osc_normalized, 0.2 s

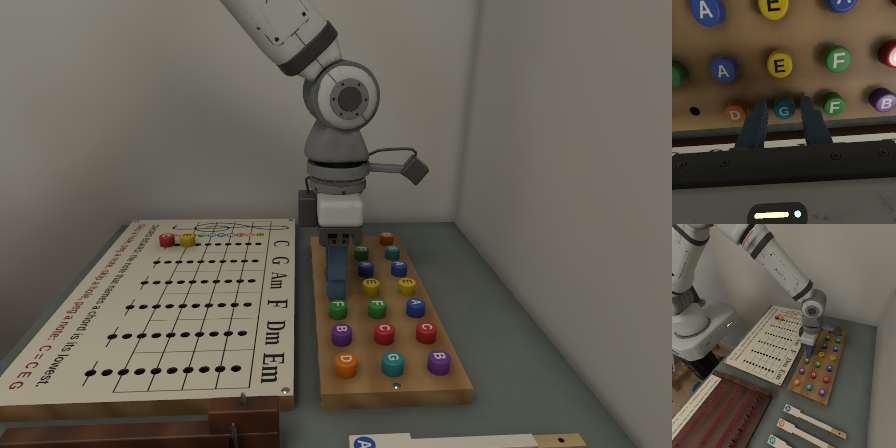R 615 100 17, 0 0 -100, 0 -100 0, 34. Camera 571 -434 305, 8 93 -37, 100 -7 2

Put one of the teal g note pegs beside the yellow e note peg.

[0.004, -0.001, -0.015, 0.000, 0.000, 0.000, 0.39]
